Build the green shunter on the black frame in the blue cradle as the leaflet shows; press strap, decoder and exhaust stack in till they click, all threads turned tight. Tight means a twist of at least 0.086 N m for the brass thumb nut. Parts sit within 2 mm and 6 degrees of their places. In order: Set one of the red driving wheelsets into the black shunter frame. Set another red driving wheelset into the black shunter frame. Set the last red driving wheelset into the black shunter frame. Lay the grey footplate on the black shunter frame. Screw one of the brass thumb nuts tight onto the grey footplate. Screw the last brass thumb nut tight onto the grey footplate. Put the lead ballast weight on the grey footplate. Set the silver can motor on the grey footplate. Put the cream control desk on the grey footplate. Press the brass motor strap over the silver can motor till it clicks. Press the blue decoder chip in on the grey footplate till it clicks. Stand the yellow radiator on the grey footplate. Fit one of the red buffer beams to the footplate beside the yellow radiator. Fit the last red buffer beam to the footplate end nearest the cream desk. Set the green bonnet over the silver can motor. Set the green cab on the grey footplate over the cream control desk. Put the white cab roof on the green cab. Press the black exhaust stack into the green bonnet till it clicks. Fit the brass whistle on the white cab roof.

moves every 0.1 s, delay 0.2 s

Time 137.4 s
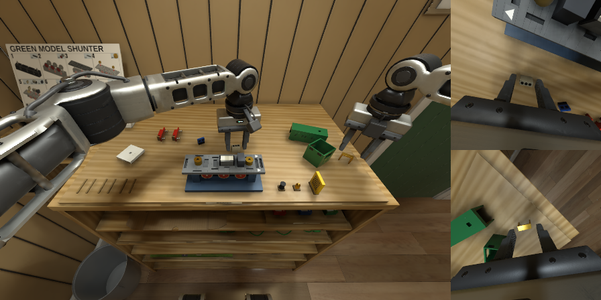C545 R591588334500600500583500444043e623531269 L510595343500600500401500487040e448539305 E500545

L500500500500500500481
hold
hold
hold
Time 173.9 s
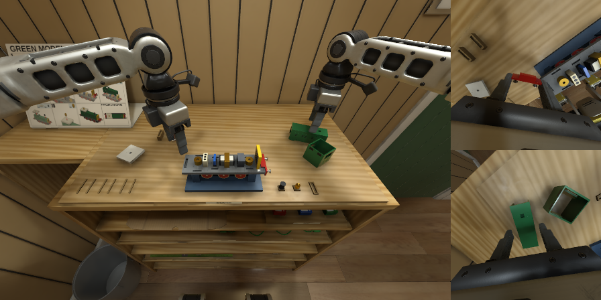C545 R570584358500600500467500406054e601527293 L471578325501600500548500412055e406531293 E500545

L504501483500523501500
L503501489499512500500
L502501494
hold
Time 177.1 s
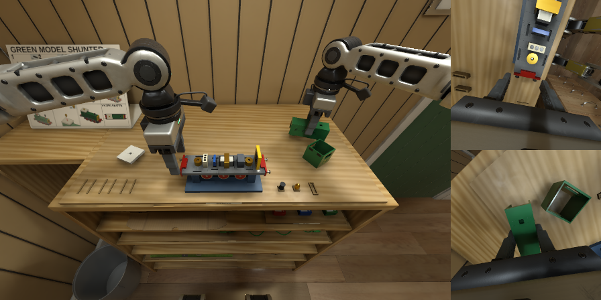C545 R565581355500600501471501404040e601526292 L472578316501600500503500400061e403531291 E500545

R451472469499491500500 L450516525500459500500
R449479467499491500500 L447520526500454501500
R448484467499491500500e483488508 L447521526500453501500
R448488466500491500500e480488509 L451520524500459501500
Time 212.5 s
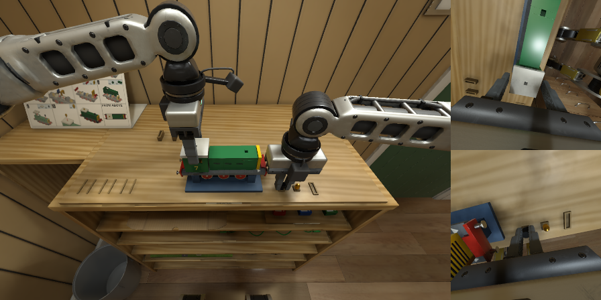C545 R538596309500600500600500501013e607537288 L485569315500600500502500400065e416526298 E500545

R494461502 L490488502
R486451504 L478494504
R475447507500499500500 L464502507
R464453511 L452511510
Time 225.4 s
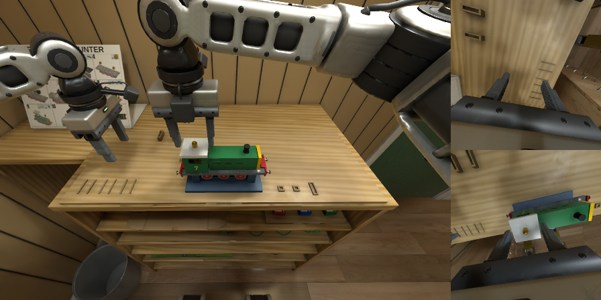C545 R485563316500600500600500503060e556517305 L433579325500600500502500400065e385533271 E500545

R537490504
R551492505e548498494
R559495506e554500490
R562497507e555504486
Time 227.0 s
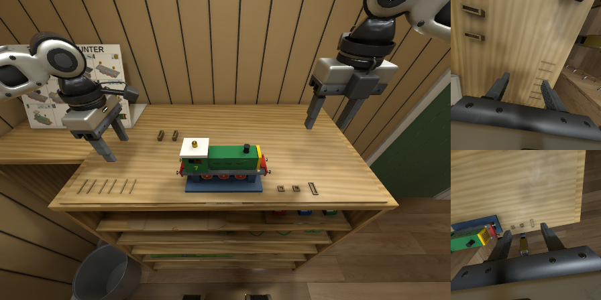C545 R555558324500600500600500503060e612522283 L433578325500600500502500400065e385533271 E500545

hold
hold
hold
hold
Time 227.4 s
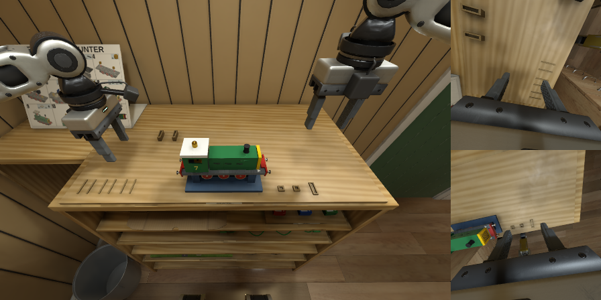C545 R555558324500600500600500503060e612522283 L433578325500600500502500400065e385533271 E500545

hold
hold
hold
hold
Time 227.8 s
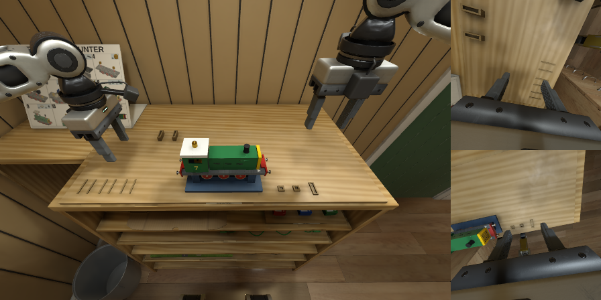C545 R555558324500600500600500503060e612522283 L433578325500600500502500400065e385533271 E500545

done
